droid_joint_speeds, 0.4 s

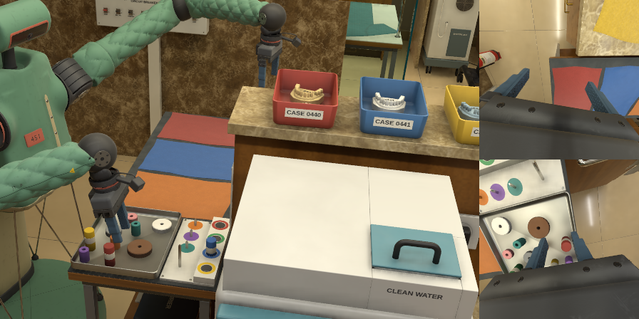R joints 109 70 -91 121 96 -91 37, 660 -368 102, 21 5 -98, 24 -97 0, 46. L joints 139 66 -124 101 110 -98 31, 699 501 184, 0 0 -100, 0 -100 0, 110. Torso joints 451. Base. Camera 1359 -1414 998, -32 81 -49, 92 39 4

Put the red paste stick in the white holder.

[-0.10, 0.15, -0.02, 0.14, -0.09, 0.08, -0.01, 0.58, 0.00, 0.00, 0.00, 0.00, 0.00, 0.00, 0.00, 0.00, 0.000, 0.000, 0.000, 0.000]
